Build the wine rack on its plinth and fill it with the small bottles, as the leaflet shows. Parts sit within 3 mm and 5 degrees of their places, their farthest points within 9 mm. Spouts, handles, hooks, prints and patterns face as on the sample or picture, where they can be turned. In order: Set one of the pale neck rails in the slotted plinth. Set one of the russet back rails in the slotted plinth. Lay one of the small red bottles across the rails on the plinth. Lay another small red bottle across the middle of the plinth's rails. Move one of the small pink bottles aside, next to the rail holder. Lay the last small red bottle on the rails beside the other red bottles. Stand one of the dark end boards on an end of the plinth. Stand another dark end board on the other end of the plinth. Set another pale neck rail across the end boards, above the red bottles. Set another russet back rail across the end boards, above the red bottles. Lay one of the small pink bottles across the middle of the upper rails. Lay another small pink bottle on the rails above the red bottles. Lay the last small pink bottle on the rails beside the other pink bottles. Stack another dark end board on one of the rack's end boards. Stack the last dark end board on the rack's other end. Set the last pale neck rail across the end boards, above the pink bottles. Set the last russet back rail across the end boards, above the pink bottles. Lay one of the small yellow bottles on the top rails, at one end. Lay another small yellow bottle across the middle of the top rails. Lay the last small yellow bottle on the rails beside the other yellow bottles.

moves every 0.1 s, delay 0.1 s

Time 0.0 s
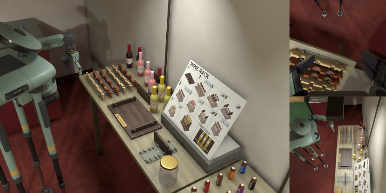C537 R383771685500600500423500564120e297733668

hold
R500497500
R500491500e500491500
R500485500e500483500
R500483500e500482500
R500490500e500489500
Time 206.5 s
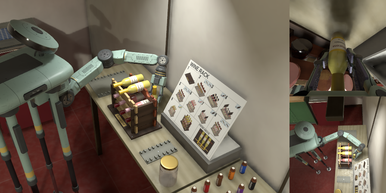C537 R519783626480587454591499459049e441735665

R500488500
R499480500
R500475500
R500475500
R500480500
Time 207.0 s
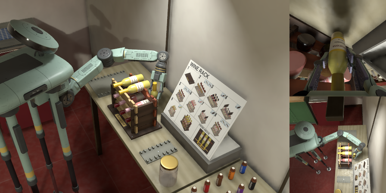C537 R519773626480587454591499459049e441731663

R500488500
hold
hold
hold
R502490500502501498500
R504481499504502495500
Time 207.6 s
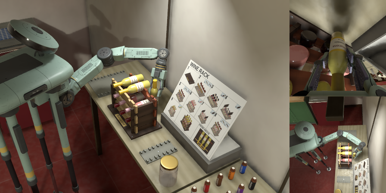C537 R519770626480587455591499459049e442729662

R507474498508504490500
R510472497511505486500
R512469496513507483500e493481494
R511469494515508481500e492488499
R508469492516508480500e490491503
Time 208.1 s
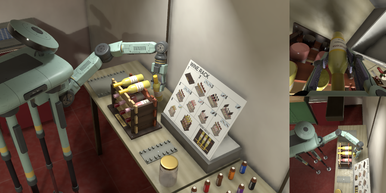C537 R524757624498596474585488449049e439719658

R504470490517508479500e488491505
R499472488517508479500e486492507
R494474486517508480500e486495509
R489476484516508481500e488499511
R484477481516508480500e489503512
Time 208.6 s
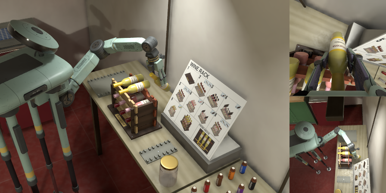C537 R524742618533594504570479431049e432716662

R478480481516507479500e490507513
R474483481516507479500e493510512
R472486482515507481500e498512510
R472489485513506484500e497507507
R476492488511504488500e494498504
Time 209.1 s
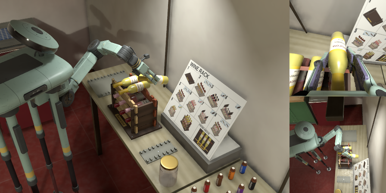C537 R511733608566571523551479417049e428720668

R482494491508503492500
R490497495504502496500
R497499499
hold
hold
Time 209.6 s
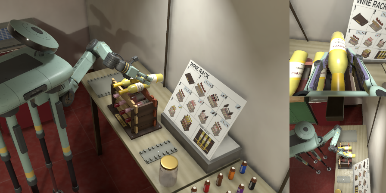C537 R505731605574562526546482413049e426719669

hold
R499499500501500499500
B496499500
B485494500
R499498499 B473488500
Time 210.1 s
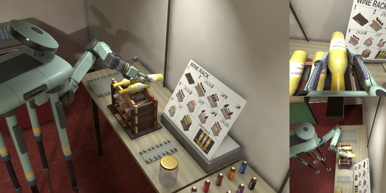C537 R504732603574562526546482413049e425719666

B467486500
B473489500
hold
hold
hold
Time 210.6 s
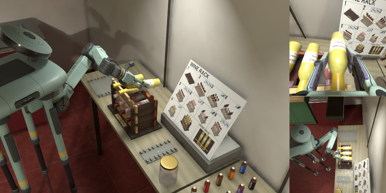C537 R501731592574562527546483413049e422719655

hold
hold
hold
hold
hold
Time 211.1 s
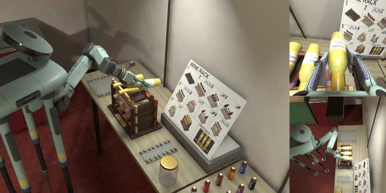C537 R501731592574562526546483413049e422719656

R499499500
R497500501504499499500
R494503502508498498500
R491507502512498496500
R490513503514498496500
R492519502512498497500
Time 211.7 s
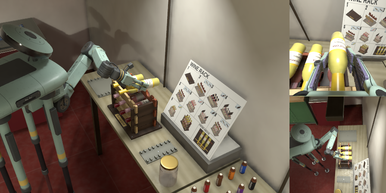C537 R498734593575555536547492412049e420714654

R495524501507498498500e510506497
R498525500503499499500e517519501
R500525500e514518502
R500520499
R499515499
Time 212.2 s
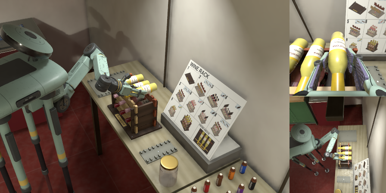C537 R497747593575550543549500413049e426720654

R499511500
R499509500
hold
hold
hold
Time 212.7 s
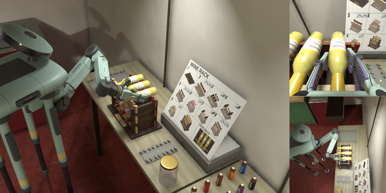C537 R497752593575550543549500413049e426721654

R500501500500500500510
R500500500500500500509
hold
hold
R500499500
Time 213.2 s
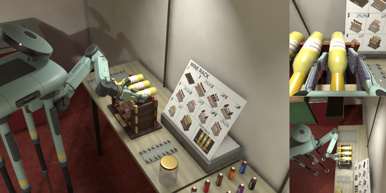C537 R497752593575550543549500413059e426721654

R498493499
R495485497
R493476496
R491470496500500500531
R489468497
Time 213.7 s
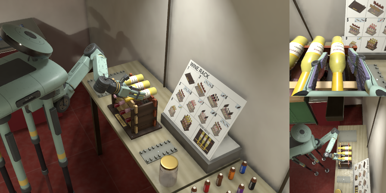C537 R494742592575550543549500413060e425717653

R486467498
R480471505
R475478514e484501512
R473484520e482507517
R474488521e473502517
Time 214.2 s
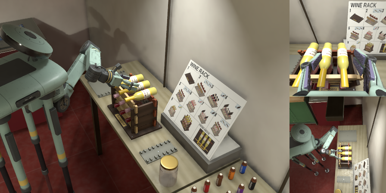C537 R482729596576550542549500413090e417716657

R478491517e469494513
R484493512e476494509
R492497506
hold
hold
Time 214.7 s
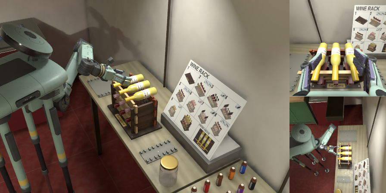C537 R475726601576550543549500413090e408714661

hold
hold
hold
hold
hold
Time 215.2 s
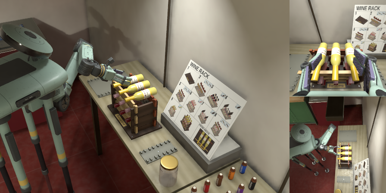C537 R475726601575550543549500413090e408714661

hold
hold
hold
hold
hold
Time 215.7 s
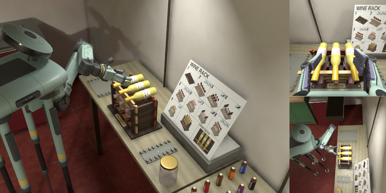C537 R475726601575550543549500413090e408714661

done
